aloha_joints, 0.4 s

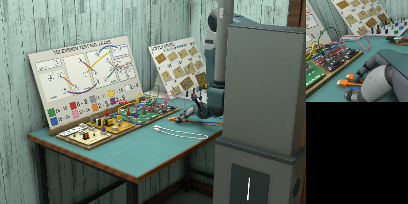R joints -72 70 117 -71 68, 190 519 18, -34 76 -56, 91 41 0, 12, tips 15 27 124, 15 66 125, 6 43 75. Torso joints 695. Base. Camera -1331 -525 698, 75 59 -31, 62 -79 0
[-1.255, 1.221, 2.048, -1.236, 1.183, 0.13, 0.015, 0.027, 0.124, 0.015, 0.066, 0.125, 0.006, 0.043, 0.075, 0.695, 0.000, 0.000, 0.000]

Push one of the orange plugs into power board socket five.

[-1.255, 1.241, 2.031, -1.238, 1.183, 0.13, 0.015, 0.027, 0.124, 0.015, 0.066, 0.126, 0.006, 0.043, 0.074, 0.695, 0.000, 0.000, 0.000]
